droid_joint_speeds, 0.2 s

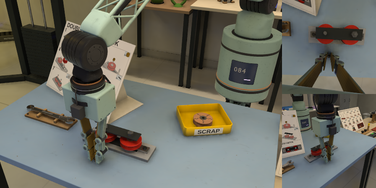R joints 19 63 61 0 56 -13, 988 -325 25, 0 0 -100, 10 99 0, 16. Torso joints 152. Camera 1529 75 635, -78 -36 -52, -42 91 0

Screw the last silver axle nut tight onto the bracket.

[0.00, -0.06, 0.00, 0.00, 0.05, -0.04, 0.94, 0.000]
